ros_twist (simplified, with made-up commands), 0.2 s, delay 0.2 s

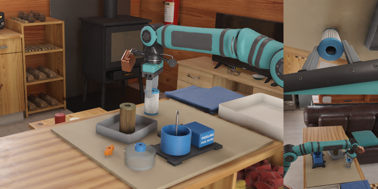R 854 -152 98, 0 0 -100, -22 98 0, 55. Camera 60 1127 584, 52 -79 -31, -83 -56 4

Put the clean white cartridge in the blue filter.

twist: {linear: {x: -0.052, y: 0.052, z: 0.095}, angular: {x: 0.01, y: 0.01, z: 0.00}}
gripper: {position: 0.044}
